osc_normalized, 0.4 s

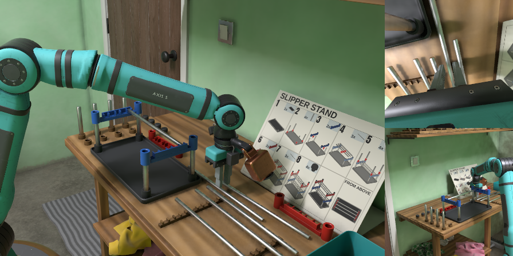R 775 -115 47, 0 0 -100, 93 37 0, 20. Base. Camera 428 -1048 671, 23 88 -41, 97 -25 2

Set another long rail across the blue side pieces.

[0.000, 0.000, -0.100, 0.000, 0.000, 0.000, 0.64, 0.000, 0.000, 0.000]
